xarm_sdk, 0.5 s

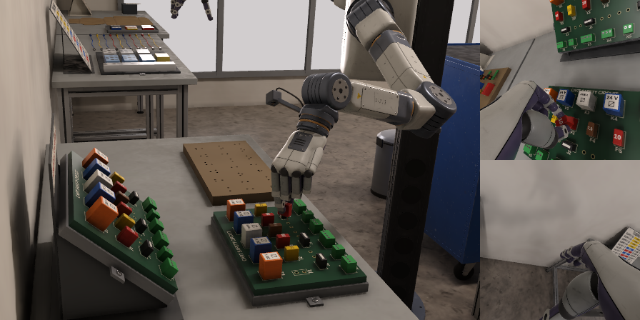R 614 -64 327, 0 0 -100, 100 0 0, 96, tips 15 -12 123, 21 106 124, 4 106 125, -13 107 122, -28 104 102. L 217 816 105, 1 -1 -100, -38 -92 1, 0, tips 15 -36 124, 16 -59 125, 7 -45 63, -10 -43 56, -22 -42 51. Base. Camera 149 1815 554, 14 -93 -35, -99 -17 4
right.set_servo_cartesian([613.7, -64.0, 327.1, -180.0, 0.0, 90.0])
right.set_gripper_position(850)
right.move_thumb(14.9, -12.0, 123.1)
right.move_index(21.1, 105.6, 124.2)
right.move_middle(3.9, 106.3, 125.3)
right.move_ring(-12.5, 106.7, 121.6)
right.move_little(-28.1, 104.4, 102.2)
left.set_servo_cartesian([216.8, 816.1, 104.7, 179.7, -0.6, -22.5])
left.set_gripper_position(4)
left.move_thumb(14.7, -36.4, 124.4)
left.move_index(15.7, -59.0, 125.1)
left.move_middle(6.7, -44.7, 62.7)
left.move_ring(-9.9, -43.2, 55.7)
left.move_little(-22.0, -42.1, 51.0)
base.move(0.0, 0.0, 0.0)

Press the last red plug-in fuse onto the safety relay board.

right.set_servo_cartesian([613.7, -63.9, 327.1, -180.0, 0.0, 90.0])
left.set_servo_cartesian([186.6, 895.9, 93.4, 179.7, -0.1, 14.5])
left.set_gripper_position(0)
left.move_thumb(15.9, -51.1, 119.5)
left.move_index(17.7, -45.2, 120.2)
left.move_middle(6.6, -44.9, 63.4)
left.move_ring(-10.0, -43.4, 55.4)
left.move_little(-21.6, -42.2, 51.1)
base.move(-0.1, 0.1, 0.0)
